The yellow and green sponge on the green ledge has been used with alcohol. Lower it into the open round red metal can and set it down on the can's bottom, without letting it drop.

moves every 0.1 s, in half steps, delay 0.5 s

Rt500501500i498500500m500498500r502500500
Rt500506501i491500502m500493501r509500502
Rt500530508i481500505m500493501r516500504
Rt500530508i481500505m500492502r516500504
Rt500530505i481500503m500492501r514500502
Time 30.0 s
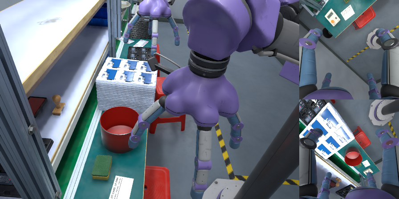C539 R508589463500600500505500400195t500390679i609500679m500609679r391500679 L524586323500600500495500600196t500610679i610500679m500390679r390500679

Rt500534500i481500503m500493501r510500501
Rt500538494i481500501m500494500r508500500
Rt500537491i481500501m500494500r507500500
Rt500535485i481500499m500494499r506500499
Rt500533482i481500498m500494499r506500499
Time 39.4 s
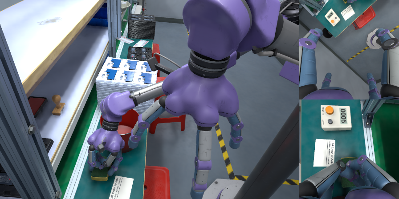C539 R465682361484585449433528569000t500537614i479501634m501554679r453499680 L524586323500600500494500600196t500610679i610500679m500390679r390500679

R501408525i493499486
R504410531496498500500
R511426548496498500500
R518448570496500498500
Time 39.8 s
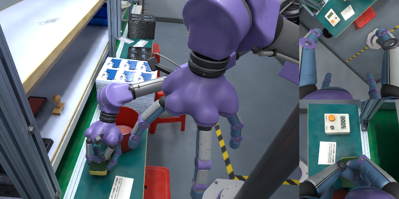C539 R465670361486585449433530568000t500537613i479501635m501554679r453499680 L524586323500600500494500600196t500610679i610500679m500390679r390500679

R524474584497500496500
R530490592500500496500i494500487
R531498592
R530502590500500496500
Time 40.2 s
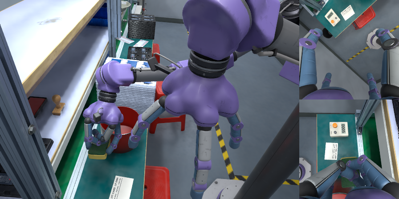C539 R465653365486584448433531567000t500537614i479501635m501554679r453499680 L524586323500600500495500600196t500610679i610500679m500390679r390500679

R530508578500500496500
R524512562501500494500
R514510534
hold
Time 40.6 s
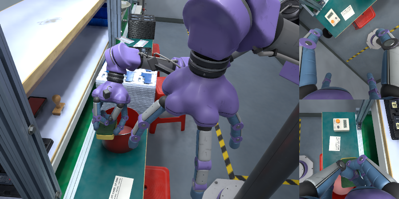C539 R470643382486583447433532568000t500537614i479500635m501554679r453499680 L524586323500600500494500600196t500610679i610500679m500390679r390500679

R499502502
R500500500500500500500
hold
R500500500
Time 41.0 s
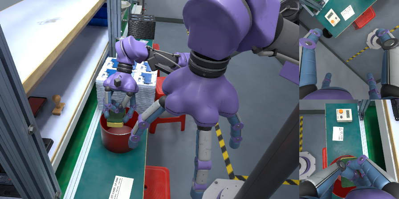C539 R477644399487584447435533568000t500537614i479501635m501554679r453499680 L524586323500600500494500600196t500610679i610500679m500390679r390500679

R500504500
R500522500
R500546500
R502566501
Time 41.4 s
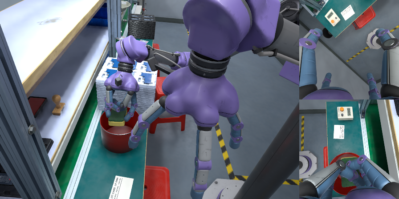C539 R477644400488584447435534568000t500537614i479500635m501554679r453499680 L524586323500600500494500600196t500610679i610500679m500390679r390500679

R502578501
R500582500
R500580500
R500574500i494500487
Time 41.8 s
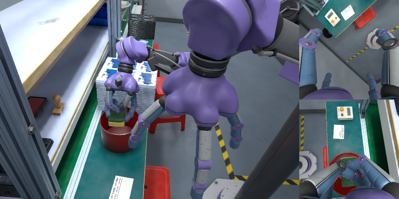C539 R477646400488584447435533568000t500537614i479501635m501554679r453499680 L524586323500600500495500600196t500610679i610500679m500390679r390500679

R500568500
R500556500
R500546500
R500534500
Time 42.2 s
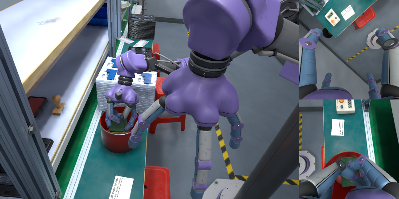C539 R477660400488584447435534568000t500537614i479500635m501554679r453499680 L524586323500600500494500600196t500610679i610500679m500390679r390500679

R502526501
R500514500
hold
hold
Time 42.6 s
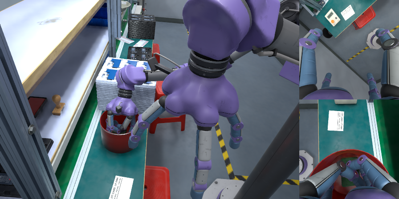C539 R477677400489584447435534568000t500537613i479501635m501554679r453499680 L524586323500600500494500600196t500610679i610500679m500390679r390500679

hold
Rm498514501r489501500
Rm498514500
Rm498514500r489501499
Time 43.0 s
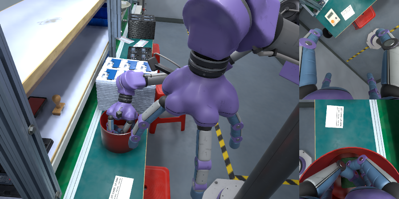C539 R477682400488584447435533568000t500537614i479500635m502554679r453499680 L524586323500600500494500600196t500610679i610500679m500390679r390500679

Rm500509499r489501499
hold
hold
hold
hold
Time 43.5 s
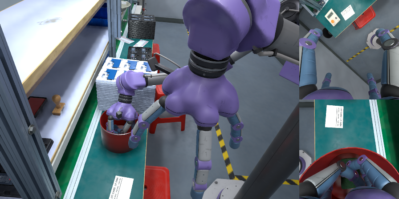C539 R477682400488584447435533568004t500537613i479501635m501560680r448499680 L524586323500600500494500600196t500610679i610500679m500390679r390500679

hold
R500488500i494500487
R500474500i494500487
R500460500
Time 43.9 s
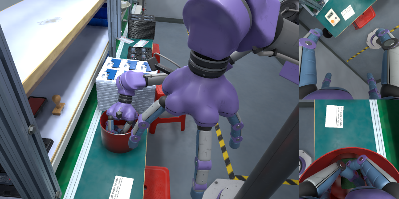C539 R477682400488584447435533568016t500537614i479500634m500572679r435500679 L524586323500600500494500600196t500610679i610500679m500390679r390500679

R500450500i495500487
R500434500
R500424500
R500414500i494500487
R500406500
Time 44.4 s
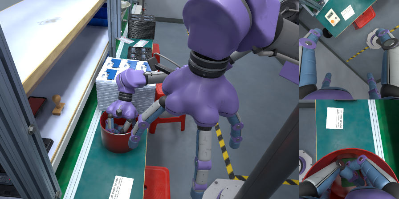C539 R477679400488584447435533568016t500537616i478500632m500572679r435500679 L524586323500600500494500600196t500610679i610500679m500390679r390500679

R500406500
R498416499
R498450499i495500487
R500482500
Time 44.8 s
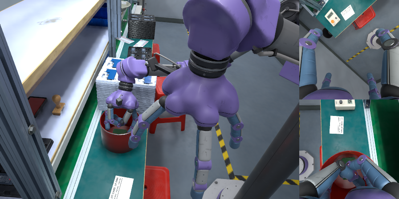C539 R477666400487584447435533568016t500537614i479500633m500572679r435500679 L524586323500600500494500600196t500610679i610500679m500390679r390500679

Ri495500487
hold
R503494499t500486527i510500514m500477501r523500500
R527462500t500452553i559500544m500479500r514500500
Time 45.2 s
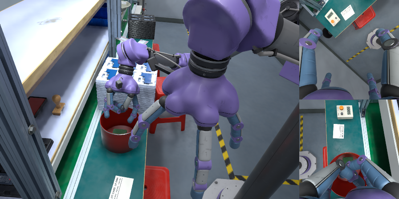C539 R477645400487584447435533568016t500537614i478500632m500572679r435500679 L524586323500600500494500600196t500610679i610500679m500390679r390500679

R549432500t500413560i575501541m500496500r497500500
R538448499t500409541i569502524m500518499r476500500
R514482498t500424514i560501508m500532500r466500500
Rt500450501i552500502m500536499r463500499
R500500500t500459500i542500501m500533500r466500500
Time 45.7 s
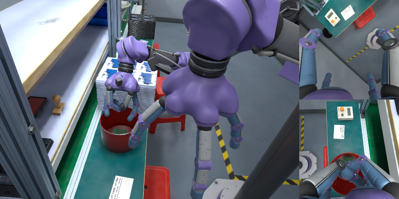C539 R478644400488584447435533568012t500535618i480499635m500567679r440500679 L524586323500600500494500600196t500610679i610500679m500390679r390500679

Ri529500499m500525499r476500499
Ri515500499
Rt500493498r496500499
Rt500495499
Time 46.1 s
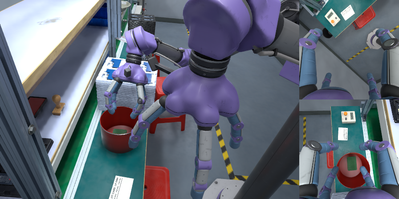C539 R485635400487584447435533568103t500444679i554500678m500567679r433500680 L525586323500600500494500600196t500610679i610500679m500390679r390500679

Rt500498499
Rt500501500
hold
hold
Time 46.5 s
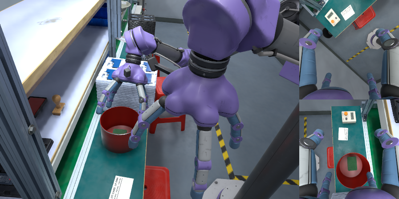C539 R485635400488584447435533568194t500394680i607500680m500608679r392500679 L524586323500600500494500600196t500610679i610500679m500390679r390500679

hold
hold
hold
hold
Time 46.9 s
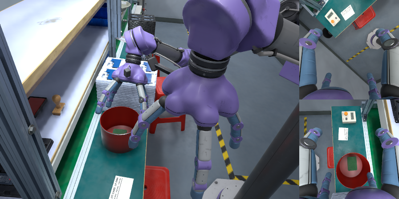C539 R485635400488584447435533568195t500389679i610500679m500610679r390500679 L524586323500600500494500600196t500610679i610500679m500390679r390500679

hold
hold
hold
hold
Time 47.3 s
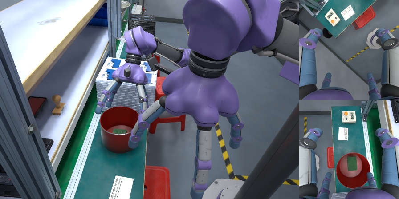C539 R485635400488584447435533568195t500390679i610500679m500610679r390500679 L524586323500600500494500600196t500610679i610500679m500390679r390500679

hold
hold
hold
hold
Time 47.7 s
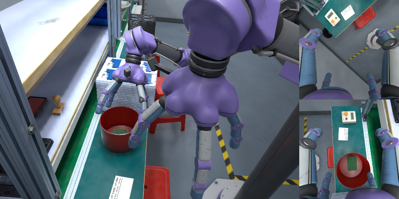C539 R485635400488584447435533568195t500390679i610500679m500610679r390500679 L524586323500600500494500600196t500610679i610500679m500390679r390500679

done
